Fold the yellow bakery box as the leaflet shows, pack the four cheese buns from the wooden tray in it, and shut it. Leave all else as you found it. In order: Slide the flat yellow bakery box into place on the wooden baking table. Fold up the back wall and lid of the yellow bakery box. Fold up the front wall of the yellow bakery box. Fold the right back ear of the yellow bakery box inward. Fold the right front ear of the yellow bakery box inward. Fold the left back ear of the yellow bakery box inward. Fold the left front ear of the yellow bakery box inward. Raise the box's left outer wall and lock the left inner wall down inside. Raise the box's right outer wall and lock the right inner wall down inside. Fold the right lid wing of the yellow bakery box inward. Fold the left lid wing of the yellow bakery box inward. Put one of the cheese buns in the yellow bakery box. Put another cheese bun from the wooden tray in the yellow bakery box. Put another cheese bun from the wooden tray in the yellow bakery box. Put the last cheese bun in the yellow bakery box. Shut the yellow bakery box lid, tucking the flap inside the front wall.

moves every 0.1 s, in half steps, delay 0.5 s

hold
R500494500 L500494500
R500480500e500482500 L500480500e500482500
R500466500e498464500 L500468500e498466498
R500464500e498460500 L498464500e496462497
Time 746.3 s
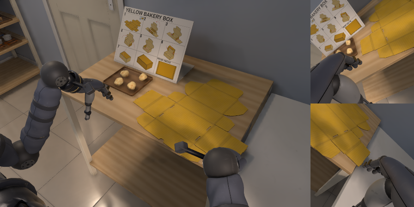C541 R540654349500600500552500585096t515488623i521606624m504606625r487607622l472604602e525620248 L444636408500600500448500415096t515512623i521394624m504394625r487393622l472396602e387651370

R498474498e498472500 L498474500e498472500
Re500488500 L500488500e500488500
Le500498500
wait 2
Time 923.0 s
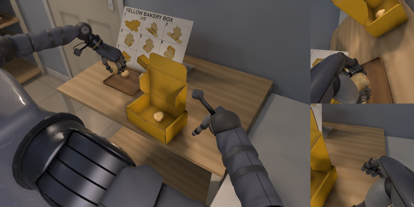C541 R534645391461585536569502572084t514498624i521596625m504596625r488597622l473597606e544609275 L446650484505598517405499532027t516473624i521431625m504430624r487433622l473432609e361594439

L532494406491506505500l500501500
L548494411493506503500t499496499m500502500
L561500417496504501500i500501500l500501500
L571502427498502502500t499499500
L578504434
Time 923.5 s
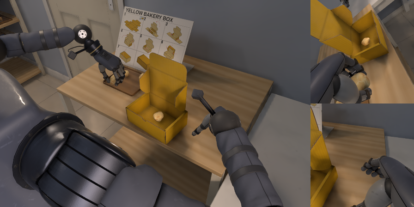C541 R534645391461585536569502572084t514498624i521596625m504596625r488597622l473597606e544609275 L448646456500600507409497541026t516473624i521432625m504431624r488434621l473433609e354592437

L580506436t499498500l499501500e580512507
L584510445e584510504
L589512456t499496499m500502500l500501500e590514497
L582516473t499495499i500501500e583516492
L568518491i500502500l500501500e566510491
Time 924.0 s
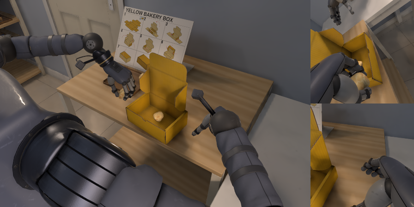C541 R534645391461585536569502572084t514498624i521596625m504596625r488597622l473597606e544609275 L462646432497600502411496545024t516472624i521434625m504432625r487433622l473434609e365594440

L542512501t499495499m500503500
Ll500501500
Lt499497499
L498500500t498498500i501500500
L500502500
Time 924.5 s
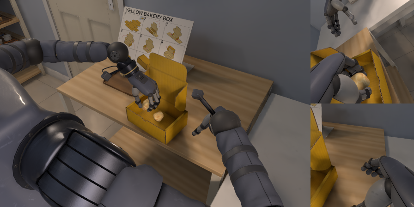C541 R534645391461585536569502572084t514498624i521596625m504596625r488597622l473597606e544609275 L486649419496600502411496545023t516471624i521434625m504433625r487434622l473435609e388598440

L500520500
L498546498t499498499i500499500m500501499r500501500
L496564497
L496568497t499499499
L498558500t499498500
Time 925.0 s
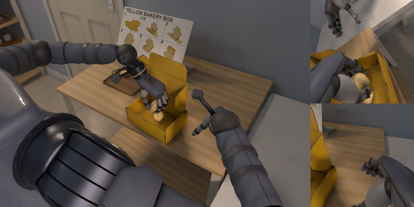C541 R534645391461585536569502572084t514498624i521596625m504596625r488597622l473597606e544609275 L491650419497600502411496545022t516471624i521435625m504434626r487433622l473437609e394599439

L500546500t500496500i499501500r500502499
L500538500
L498532498i500501500
L498520500t499499500r500501500
L500508500t499501500i501499500m500499500r500499500
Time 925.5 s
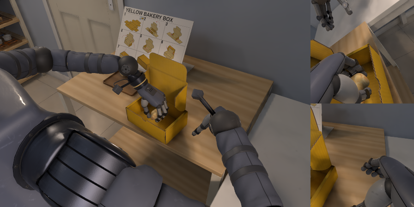C541 R534645391461585536569502572084t514498624i521596625m504596625r488597622l473597606e544609275 L491663418497600502411496545023t516472624i521435625m504434625r487433622l473437609e394605437

Lt499503500i500497500m500498500r500498500l500498500
Lt499504500i500496500m500497500r500496500l500496500
Lt500505500i500495500m500496500r500495500l500495500
Lt500510500i500489500m500491500r500490500l500485500
Lt500513500i500482500m500487500r500488500l500486500
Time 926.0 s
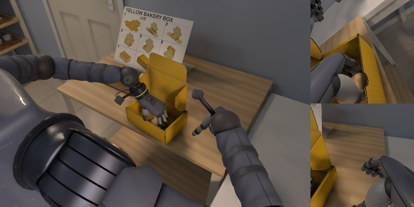C541 R534645391461585536569502572084t514498624i521596625m504596625r488597622l473597606e544609275 L490673418497600502411496545022t516471624i521435625m504434625r487434621l473437609e394610434

Li500482500m500489500r500490500l501489500
Li499486500m501492500l500493500
Lm501495500
Li500503500
Li500507500
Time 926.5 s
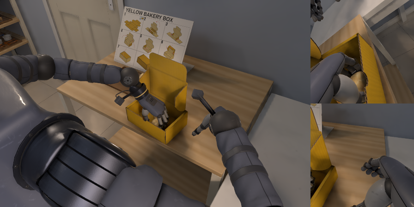C541 R534645391461585536569502572084t514498624i521596625m504596625r488597622l473597606e544609275 L491673418497600502411496545035t516478625i521429625m504428625r487427622l473429610e394610434

hold
Li500504501
Li500503501m500500501r501500500
hold
Li501503500m500502500
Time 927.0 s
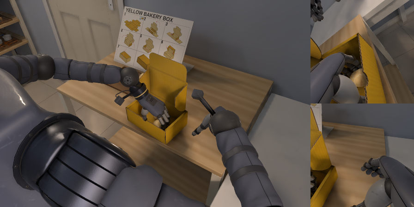C541 R534645391461585536569502572084t514498624i521596625m504596625r488597622l473597606e544609275 L491673418497600502411497545060t515488625i521410625m504416625r487417622l473415610e394610434

L498496500m499502500
L498470500m499503500
L502438502m500501500e497466516
L502412502i500499500e498452522
L494406501
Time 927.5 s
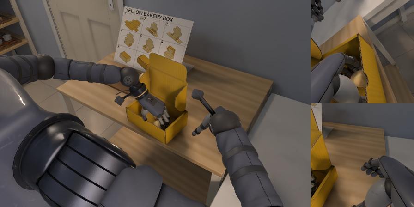C541 R534645391461585536569502572084t514498624i521596625m504596625r488597622l473597606e544609275 L491673418497600502411497545058t515489625i521417626m504415625r487417622l473415610e394610434

L465420502
L436438505500498500500t500501500i499498500m500499500r500499500l500499500
L417462522501488496500
L412480540503478494500
L412490552505472493500
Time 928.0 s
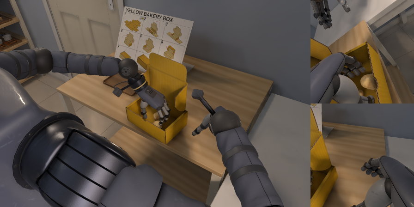C541 R534645391461585536569502572084t514498624i521596625m504596625r488597622l473597606e544609275 L491661418497600502411497545056t515489625i522419626m504418626r488417621l473415610e393603437

L419494559505470493500
L426494567505468493500e406478482
L437496574505468493500e420478480
L457500586507468493500e448486485
L480504596507470493500
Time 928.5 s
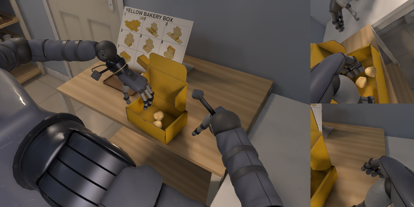C541 R534645391461585536569502572084t514498624i521596625m504596625r488597622l473597606e544609275 L473646423499600503407498537058t515489625i521417626m504417625r488416621l473414610e373596440

L506506596507474495500
L526508596507476497500
L537510593507480497500
L541510592507482497500
L543508591507482497500
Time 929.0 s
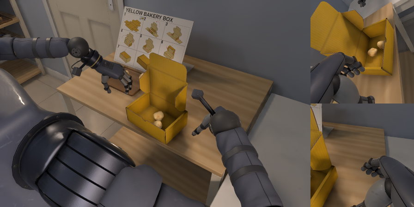C541 R534645391461585536569502572084t514498624i521596625m504596625r488597622l473597606e544609275 L455645443505599510400504507058t515489625i521417626m504417625r488416621l473414610e350592436

L543508591507480497500e565506513
L545510591507480495500e569504512
L546512589507482495500
L542518586507482497500
L538528575507484497500
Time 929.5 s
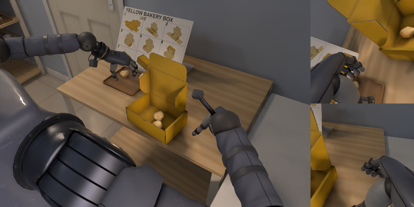C541 R534645391461585536569502572084t514498624i521596625m504596625r488597622l473597606e544609275 L461647470506598516401508485058t515489625i521417626m504417625r488416621l473414610e359595438

L523546544
L510552514502498500500
L502532500
hold
hold
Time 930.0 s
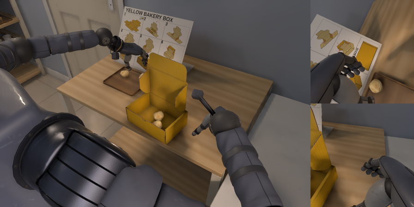C541 R534645391461585536569502572084t514498624i521596625m504596625r488597622l473597606e544609275 L472650493506597522405512470058t515489625i521417626m504417625r488416621l473414610e378597441

hold
L502522498
L502542498
L502544498
L502538498
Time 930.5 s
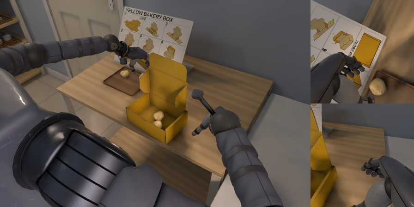C541 R534645391461585536569502572084t514498624i521596625m504596625r488597622l473597606e544609275 L476659502505597524407514465058t515489625i521417626m504417625r488416621l473414610e386601439

L500534500
L498526500
L498514500
L498506500
hold
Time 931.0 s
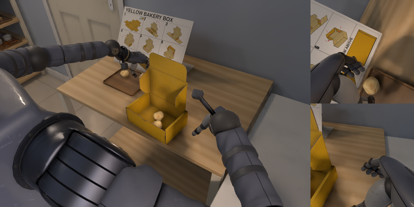C541 R534645391461585536569502572084t514498624i521596625m504596625r488597622l473597606e544609275 L476666501505597524407514465058t515489625i521417626m504417625r488416621l473414610e388604438

Lt500496500i500503500m500504500r500504500l500503500
Lt500488500i500511500m500512500r500512500l500511500
Li500511500m500512500r500512500
Lt500489500i500513500m500513500r500512500l500509499
Lt501490500i500507500m500506500r500505500l500508500
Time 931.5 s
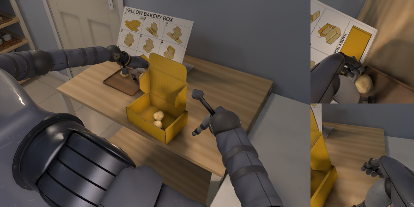C541 R534645391461585536569502572084t514498624i521596625m504596625r488597622l473597606e544609275 L476671501505597524407514465058t515489624i521417626m504417625r488416621l473414610e390606436

L500504500t501498499i500502499m500500499r500504500l500506500
Lt501493498i500503498m500500498
hold
Lt501491499i500505500m500504500r500503500l500503500
Li500506500
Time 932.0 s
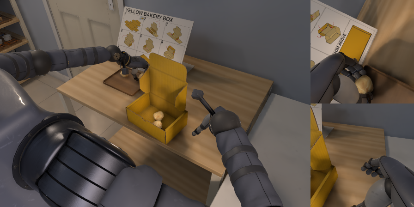C541 R534645391461585536569502572084t514498624i521596625m504596625r488597622l473597606e544609275 L476672501505597524407514465038t514481625i521428626m504429626r488431622l473427609e390606436

hold
Lm500503499
hold
L500498500
L500472500
